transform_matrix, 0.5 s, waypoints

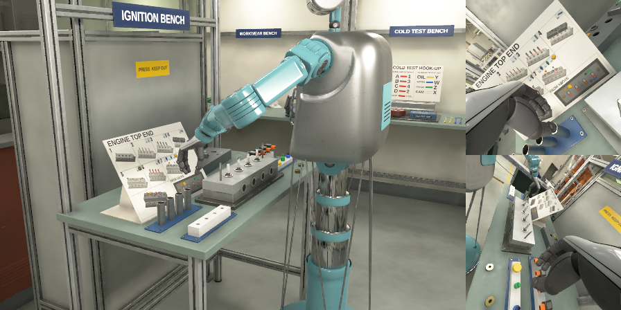R 296 -380 259, 1 0 -100, 61 79 1, 22, tips 15 28 124, 24 65 126, 7 66 125. L 419 310 144, 0 -1 -100, -100 -4 0, 22, tips 15 -28 125, 24 -65 125, 6 -66 126. Base. Camera -393 1513 572, 46 -85 -25, -88 -48 0
right matrix: -0.789 0.615 0.013 0.296 0.615 0.789 -0.001 -0.380 -0.011 0.007 -1.000 0.259; gripper: 0.022; thumb: 0.015 0.028 0.124; index: 0.024 0.065 0.126; middle: 0.007 0.066 0.125
left matrix: 0.044 -0.999 0.001 0.419 -0.999 -0.044 -0.006 0.310 0.006 -0.001 -1.000 0.144; gripper: 0.022; thumb: 0.015 -0.028 0.125; index: 0.024 -0.065 0.125; middle: 0.006 -0.066 0.126
base: 0.000 0.000 0.000

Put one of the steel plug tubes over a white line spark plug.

right matrix: -0.862 0.507 0.001 0.268 0.507 0.862 0.003 -0.400 0.001 0.003 -1.000 0.264; thumb: 0.014 0.028 0.125
left matrix: 0.416 -0.909 0.002 0.424 -0.909 -0.416 0.001 0.334 0.000 -0.002 -1.000 0.105; gripper: 0.023; thumb: 0.014 -0.027 0.124; index: 0.024 -0.066 0.126; middle: 0.006 -0.066 0.125
